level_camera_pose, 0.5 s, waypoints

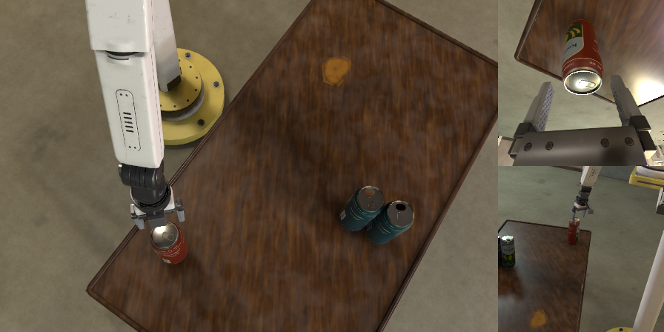R -133 930 234, 4 99 -17, 98 0 20, 68. Camera 1539, 4 94 35, 100 -4 0
R467732309504599483598500520068

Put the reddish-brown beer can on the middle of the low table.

R467743308503599483598500520068
